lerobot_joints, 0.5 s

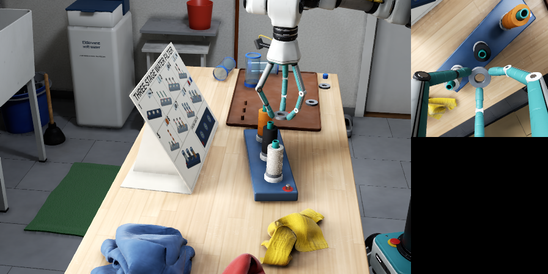R joints 106 6 -88 64 -81 98 53, 581 103 1000, -1 -1 -100, -99 -11 2, 37, tips 0 -23 199, 21 13 199, -22 13 199. Torso joints 281. Base. Camera 1021 1438 1642, -16 -88 -46, -98 18 0
{"j1.pos": 106.3, "j2.pos": 6.1, "j3.pos": -88.0, "j4.pos": 64.2, "j5.pos": -81.4, "j6.pos": 98.3, "j7.pos": 52.6, "grip.pos": 21, "thumb_x.pos": 0.0, "thumb_y.pos": -23.4, "thumb_z.pos": 199.2, "index_x.pos": 21.1, "index_y.pos": 13.2, "index_z.pos": 199.3, "middle_x.pos": -22.3, "middle_y.pos": 12.8, "middle_z.pos": 199.3, "t1.pos": 280.7, "forward.pos": 0.0, "left.pos": 0.0, "turn_left.pos": 0.0}

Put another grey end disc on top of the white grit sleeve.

{"j1.pos": 105.2, "j2.pos": -7.6, "j3.pos": -89.5, "j4.pos": 44.0, "j5.pos": -82.9, "j6.pos": 96.7, "j7.pos": 45.8, "grip.pos": 12, "thumb_x.pos": 0.0, "thumb_y.pos": -17.3, "thumb_z.pos": 197.8, "index_x.pos": 12.5, "index_y.pos": 8.6, "index_z.pos": 197.2, "middle_x.pos": -13.2, "middle_y.pos": 7.5, "middle_z.pos": 196.6, "t1.pos": 280.7, "forward.pos": -0.1, "left.pos": -0.1, "turn_left.pos": 0.0}
